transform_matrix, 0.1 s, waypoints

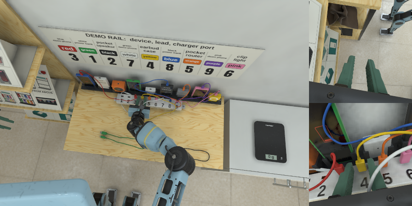R 692 -133 53, 90 0 -44, 1 -100 0, 27. L 444 480 168, -6 -41 -91, -99 12 1, 22. Base. Camera 343 -249 1123, 30 4 -95, 12 -99 0
right matrix: 0.437 0.006 0.899 0.692 0.005 -1.000 0.005 -0.133 0.899 0.002 -0.437 0.053; gripper: 0.027
left matrix: -0.100 -0.993 -0.059 0.444 -0.904 0.115 -0.412 0.480 0.416 0.012 -0.909 0.168; gripper: 0.022
base: 0.000 0.000 0.000

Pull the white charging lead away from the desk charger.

right matrix: 0.437 0.008 0.900 0.672 0.005 -1.000 0.006 -0.134 0.900 0.001 -0.437 0.055
